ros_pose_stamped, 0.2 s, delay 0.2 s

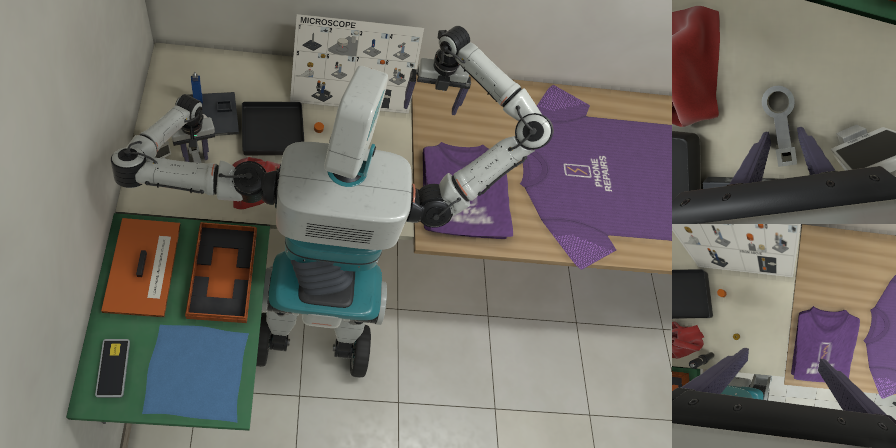R 377 -227 362, 0 0 -100, 0 -100 0, 128. L 330 463 13, 0 0 -100, -41 91 0, 50. Base. Camera -817 94 1789, 48 -5 -88, 8 -99 10
right_pose: {position: {x: 0.3766, y: -0.2272, z: 0.3623}, orientation: {x: -1.000, y: 0.000, z: 0.000, w: 0.000}}
right_gripper: {position: 0.1280}
left_pose: {position: {x: 0.3299, y: 0.4628, z: 0.0131}, orientation: {x: 0.208, y: -0.978, z: -0.002, w: 0.000}}
left_gripper: {position: 0.0499}
base: {forward: 0.0000, left: 0.0000, turn_left: 0.000}

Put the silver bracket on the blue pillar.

left_pose: {position: {x: 0.3298, y: 0.4628, z: 0.0132}, orientation: {x: 0.208, y: -0.978, z: -0.002, w: -0.001}}
left_gripper: {position: 0.0099}
base: {forward: -0.0001, left: 0.0000, turn_left: 0.000}
